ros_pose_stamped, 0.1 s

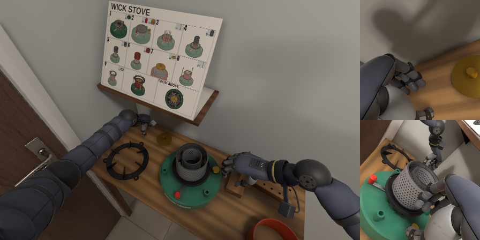R 411 -111 229, 9 23 -97, 40 89 24, 33, tips 15 23 124, 21 70 125, 4 72 125, -12 71 122, -28 73 109. L 679 290 78, 0 0 -100, -100 4 0, 34, tips 15 -22 124, 21 -71 125, 4 -71 125, -12 -72 122, -28 -74 109. Base. Camera 130 14 771, 68 12 -72, 18 -98 0
right_pose: {position: {x: 0.4112, y: -0.1107, z: 0.2286}, orientation: {x: 0.206, y: 0.971, z: 0.121, w: 0.020}}
right_gripper: {position: 0.0327}
right_thumb: {thumb_x: 0.0153, thumb_y: 0.0235, thumb_z: 0.1243}
right_index: {index_x: 0.0206, index_y: 0.0702, index_z: 0.1254}
right_middle: {middle_x: 0.0042, middle_y: 0.0721, middle_z: 0.1253}
right_ring: {ring_x: -0.0124, ring_y: 0.0711, ring_z: 0.1216}
right_little: {little_x: -0.0277, little_y: 0.0731, little_z: 0.1089}
left_pose: {position: {x: 0.6787, y: 0.2902, z: 0.0780}, orientation: {x: 0.694, y: -0.720, z: 0.002, w: 0.001}}
left_gripper: {position: 0.0340}
left_thumb: {thumb_x: 0.0151, thumb_y: -0.0223, thumb_z: 0.1243}
left_index: {index_x: 0.0208, index_y: -0.0714, index_z: 0.1254}
left_middle: {middle_x: 0.0042, middle_y: -0.0713, middle_z: 0.1249}
left_ring: {ring_x: -0.0124, ring_y: -0.0720, ring_z: 0.1219}
left_little: {little_x: -0.0276, little_y: -0.0740, little_z: 0.1093}
base: {forward: 0.0000, left: 0.0000, turn_left: 0.000}

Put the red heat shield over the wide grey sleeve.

right_pose: {position: {x: 0.3840, y: -0.1593, z: 0.2248}, orientation: {x: 0.201, y: 0.967, z: 0.156, w: 0.024}}
right_gripper: {position: 0.0254}
right_thumb: {thumb_x: 0.0153, thumb_y: 0.0255, thumb_z: 0.1243}
right_index: {index_x: 0.0206, index_y: 0.0672, index_z: 0.1255}
right_middle: {middle_x: 0.0042, middle_y: 0.0671, middle_z: 0.1253}
right_ring: {ring_x: -0.0125, ring_y: 0.0678, ring_z: 0.1216}
right_little: {little_x: -0.0277, little_y: 0.0701, little_z: 0.1089}
left_pose: {position: {x: 0.6785, y: 0.2903, z: 0.0781}, orientation: {x: 0.694, y: -0.720, z: 0.002, w: 0.000}}
left_gripper: {position: 0.0341}
left_thumb: {thumb_x: 0.0145, thumb_y: -0.0224, thumb_z: 0.1239}
left_index: {index_x: 0.0207, index_y: -0.0708, index_z: 0.1254}
left_middle: {middle_x: 0.0042, middle_y: -0.0714, middle_z: 0.1248}
left_ring: {ring_x: -0.0124, ring_y: -0.0719, ring_z: 0.1219}
left_little: {little_x: -0.0275, little_y: -0.0743, little_z: 0.1093}
base: {forward: -0.0001, left: -0.0001, turn_left: 0.000}
